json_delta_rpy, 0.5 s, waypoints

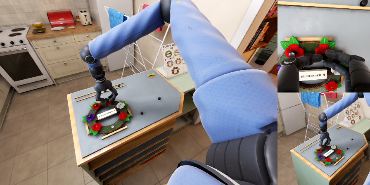R 751 -141 64, -1 -10 -100, -6 -99 10, 4, tips 0 -16 158, 15 13 161, -15 8 159. Base. Camera 131 -44 682, 64 -35 -68, -48 -88 0

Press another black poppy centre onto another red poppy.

{"arm": {"position": {"x": 5.0, "y": 0.3, "z": -8.1}, "rotation": {"roll": -1.3, "pitch": 0.2, "yaw": 0.0}, "grip": 0.00, "thumb": {"thumb_x": 0.0, "thumb_y": 8.7, "thumb_z": -4.7}, "index": {"index_x": 0.0, "index_y": -12.9, "index_z": -8.0}, "middle": {"middle_x": 0.0, "middle_y": -2.9, "middle_z": -0.2}}, "base": {"forward": 0.1, "left": 0.0, "turn_left": 0.0}}
